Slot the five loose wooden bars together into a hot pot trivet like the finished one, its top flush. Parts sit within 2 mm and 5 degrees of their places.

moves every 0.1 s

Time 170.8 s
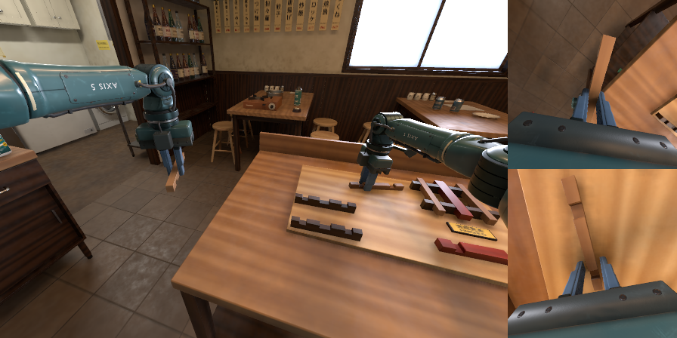C531 R592598386500600500491500400024e596539310 L450568359500600499599500514015e421511289 E487531

hold
hold
hold
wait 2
R500483500
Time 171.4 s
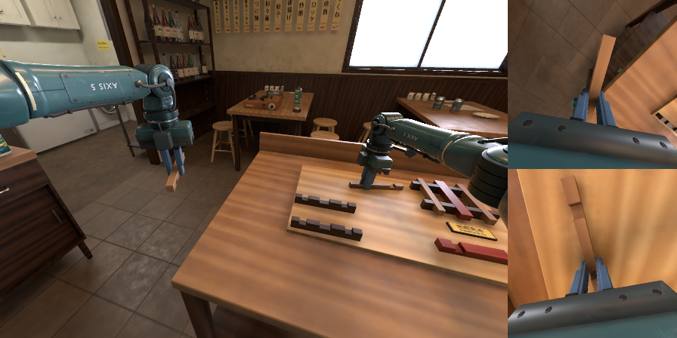C531 R592598386500600500491500400015e596539310 L450568359500600499599500514015e421511289 E487531

R500466500
R500458500
R500459500
R500459500
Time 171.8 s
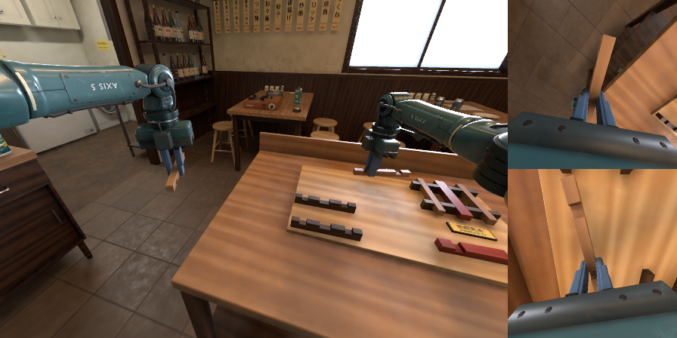C531 R593582386500600501491501400015e595533310 L450568359500600499599500514015e421511289 E487531

R499461500
R500476500
R500492500
hold
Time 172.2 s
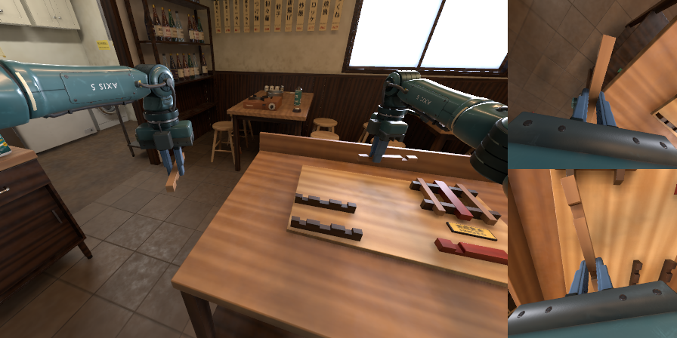C531 R592571386500600500491500400015e592529311 L450568359500600499599500514015e421511289 E487531

R500500500
B499500499
B497496494
B492488484
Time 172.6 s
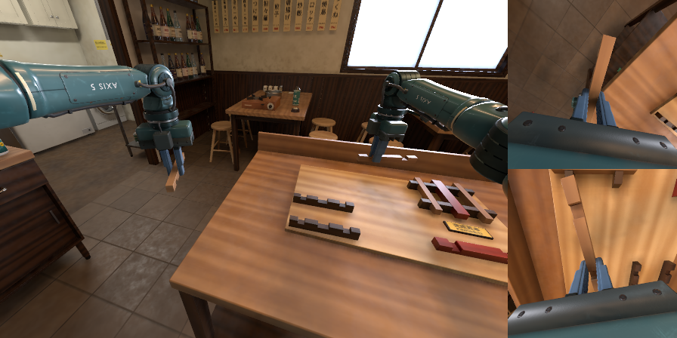C531 R592571386500600500491500400015e592529312 L450568359500600499599500514015e420511289 E487531

B485480473
B480474464
B477471459
B476470458
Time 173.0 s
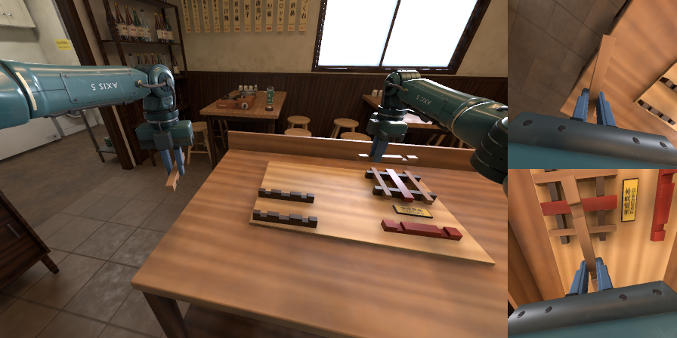C531 R592571386500600500491500400015e589529313 L450568359500600499599500514015e418511289 E487531

B478471460
B481475465
B486481474
B492490485
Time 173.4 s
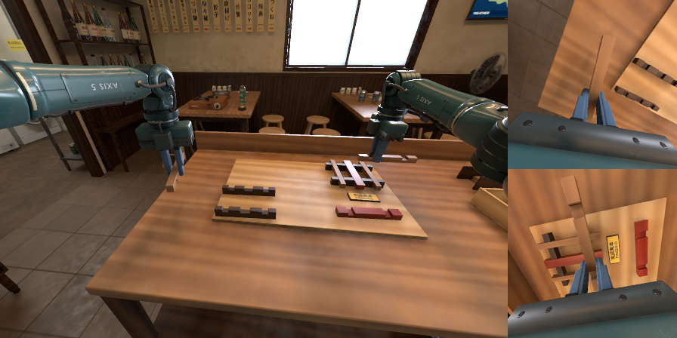C531 R592571386499600501491501400015e591529312 L450568359499600499599501514015e419511289 E487531

B497496493
B499494492
B498486484
B496478474
